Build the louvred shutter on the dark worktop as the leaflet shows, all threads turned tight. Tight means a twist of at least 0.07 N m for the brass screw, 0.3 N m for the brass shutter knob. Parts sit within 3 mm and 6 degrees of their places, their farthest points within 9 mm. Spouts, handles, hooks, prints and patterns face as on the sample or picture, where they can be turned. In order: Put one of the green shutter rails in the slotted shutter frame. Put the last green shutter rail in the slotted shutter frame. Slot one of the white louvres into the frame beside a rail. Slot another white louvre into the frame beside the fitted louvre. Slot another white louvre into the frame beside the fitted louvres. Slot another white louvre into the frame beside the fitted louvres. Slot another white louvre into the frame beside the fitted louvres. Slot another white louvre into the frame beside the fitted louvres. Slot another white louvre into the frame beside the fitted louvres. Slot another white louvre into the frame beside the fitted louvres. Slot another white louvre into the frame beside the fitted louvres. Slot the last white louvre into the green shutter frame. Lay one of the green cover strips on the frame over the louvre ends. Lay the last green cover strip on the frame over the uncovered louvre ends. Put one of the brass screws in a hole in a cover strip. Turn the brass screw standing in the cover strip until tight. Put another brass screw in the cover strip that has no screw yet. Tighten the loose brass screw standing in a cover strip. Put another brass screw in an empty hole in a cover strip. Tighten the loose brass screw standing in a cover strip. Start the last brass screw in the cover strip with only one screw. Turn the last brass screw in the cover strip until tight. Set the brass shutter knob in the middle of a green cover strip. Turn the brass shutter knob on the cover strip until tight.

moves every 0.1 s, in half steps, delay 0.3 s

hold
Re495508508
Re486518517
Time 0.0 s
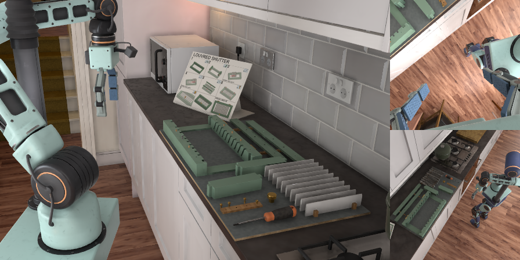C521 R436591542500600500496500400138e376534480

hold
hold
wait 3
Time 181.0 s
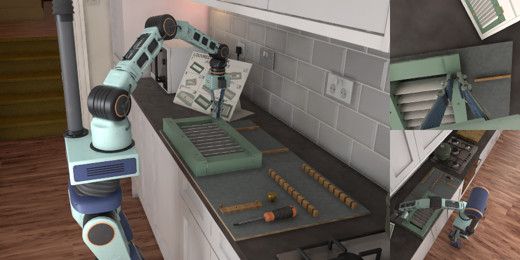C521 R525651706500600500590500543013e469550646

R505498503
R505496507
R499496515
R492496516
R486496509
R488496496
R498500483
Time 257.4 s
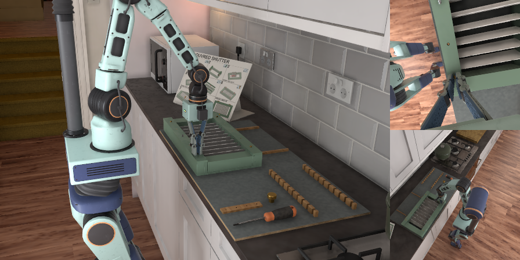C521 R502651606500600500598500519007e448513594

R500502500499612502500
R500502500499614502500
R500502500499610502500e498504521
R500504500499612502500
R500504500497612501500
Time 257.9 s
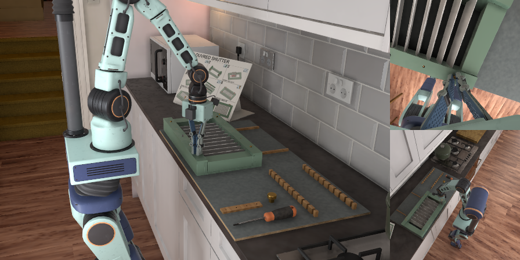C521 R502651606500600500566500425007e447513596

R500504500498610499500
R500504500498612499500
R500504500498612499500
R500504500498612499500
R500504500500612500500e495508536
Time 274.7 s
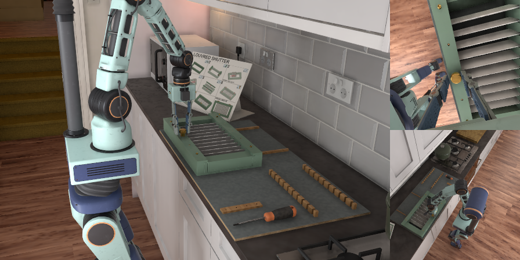C521 R488647646501600501594499535035e447514599

R497500528
R492500534e499504520
R490500533
R485500520
R483500502
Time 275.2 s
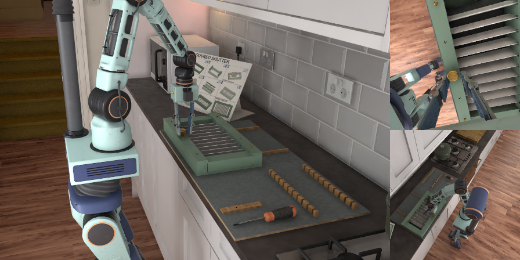C521 R489647648500600499594500535035e449515602

R490500484
R503500472
R508500463
R508500466
R513500480
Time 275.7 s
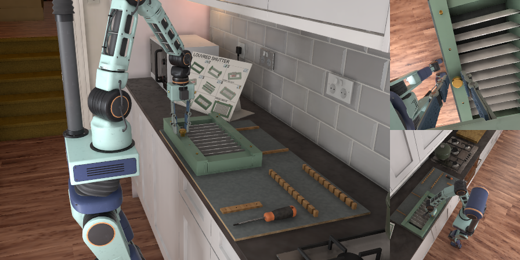C521 R486647649501600500594499535035e447514601

R515500497
R510500516
R497500528
R492500534
R490500533
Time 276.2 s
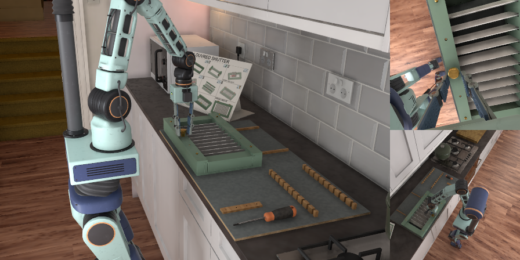C521 R490647645500600500594500535035e448514600

R485500520
R483500502
R491500482
R503500472
R507500465
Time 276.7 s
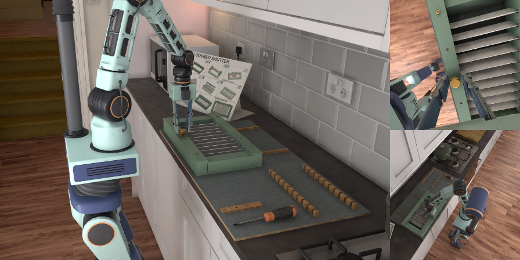C521 R487647651500600499594500535035e448515602

R508500466
R513500480
R515500497
R510500516
R496500525
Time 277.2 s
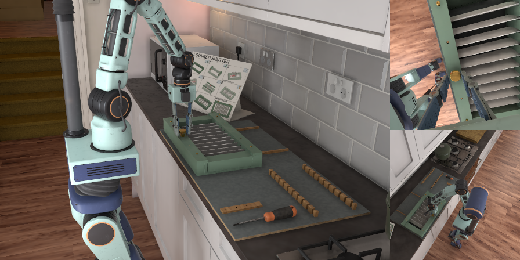C521 R488647645500600501594499535035e447514599

R492500520
R492500507
R494500499
hold
hold
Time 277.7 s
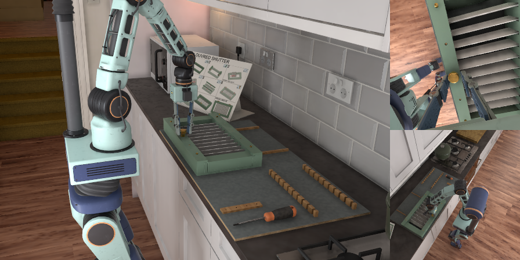C521 R489647648500600500594500535035e448515601

hold
R505498503
R508500506
R502500517
R494502524
R486502518
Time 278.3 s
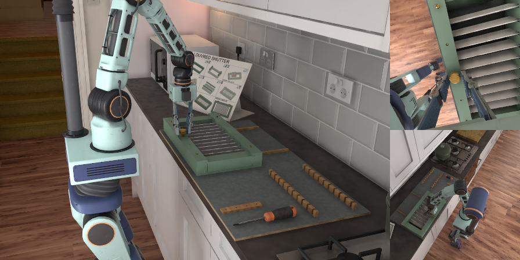C521 R489647648500600500594500535035e448515601

R483500502
R491500482
R503500472
R507500465
R508500466
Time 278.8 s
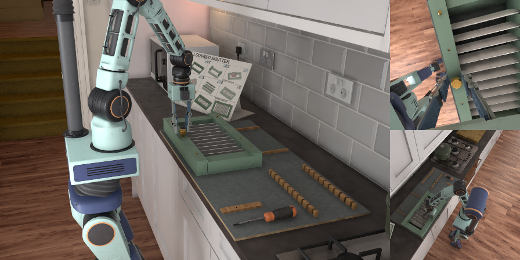C521 R486647650501600500594499535035e447515602

R513500480
R515500497
R510500516
R497502528
R492500534
